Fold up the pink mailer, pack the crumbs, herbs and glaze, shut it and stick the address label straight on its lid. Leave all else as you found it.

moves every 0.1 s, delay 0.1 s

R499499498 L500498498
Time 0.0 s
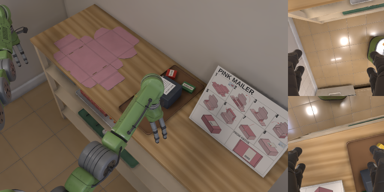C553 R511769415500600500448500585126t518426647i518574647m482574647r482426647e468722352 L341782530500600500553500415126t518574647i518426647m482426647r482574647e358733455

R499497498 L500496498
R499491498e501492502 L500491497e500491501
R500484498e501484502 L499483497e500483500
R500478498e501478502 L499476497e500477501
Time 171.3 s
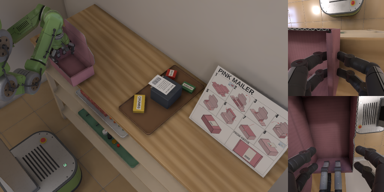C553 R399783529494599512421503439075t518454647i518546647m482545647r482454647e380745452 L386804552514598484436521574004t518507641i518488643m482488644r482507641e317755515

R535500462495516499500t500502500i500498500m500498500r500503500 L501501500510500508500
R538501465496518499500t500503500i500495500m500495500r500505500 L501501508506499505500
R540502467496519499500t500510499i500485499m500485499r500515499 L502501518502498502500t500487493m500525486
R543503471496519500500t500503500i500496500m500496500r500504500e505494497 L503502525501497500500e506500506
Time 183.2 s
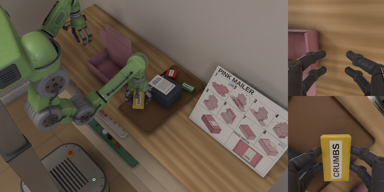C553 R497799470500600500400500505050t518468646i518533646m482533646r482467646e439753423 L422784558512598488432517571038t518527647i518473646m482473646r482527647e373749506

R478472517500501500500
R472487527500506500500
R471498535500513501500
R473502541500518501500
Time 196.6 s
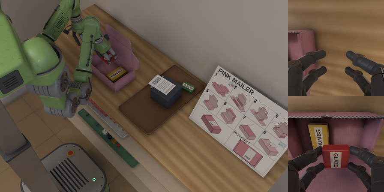C553 R455785529519597517430501571047t518468647i518532647m482531646r482468647e432761450 L422791558512598488432517571038t518527647i518473646m482473646r482527647e373755506

R496499503
hold
hold
hold
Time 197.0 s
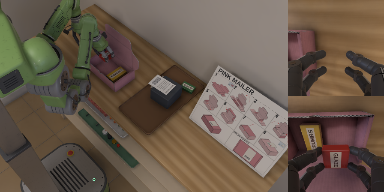C553 R453785531519597517431500572047t518468647i518532647m482531646r482468647e431760452 L422791558512598488432517571038t518527647i518473646m482473646r482527647e373755506

hold
hold
R501499498
hold
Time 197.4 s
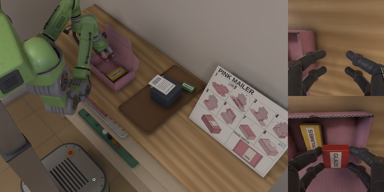C553 R453785531519597518431500572047t518468647i518532647m482531646r482468647e431760452 L422791558512598488432517571038t518527647i518473646m482473646r482527647e373755506

hold
hold
R499514500
R498529501
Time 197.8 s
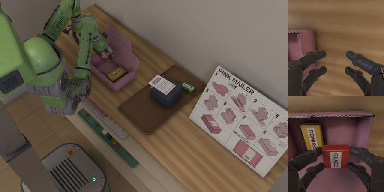C553 R453786531519597518431500572047t518468647i518532647m482531646r482468647e431760452 L422791558512598488432517571038t518527647i518473646m482473646r482527647e373755506

R498537500
R499538499
R500533498
R500524498t500507499i500489498m500491499r500511498
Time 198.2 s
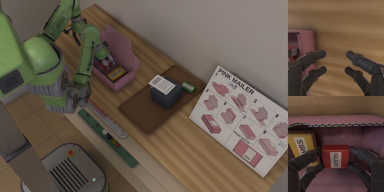C553 R453802532519597517431501572047t518468647i518532647m482531646r482468647e430765449 L422791558512598488432517571038t518527647i518473646m482473646r482527647e373755506

R499513498501501500500t500502499i500496499m500497499r500504499
Rt500499500i500501500m500501500r500499500
R500499499t500499500i500501500m500501500r500499500
Rt500498500i500502500m500502500r500498500
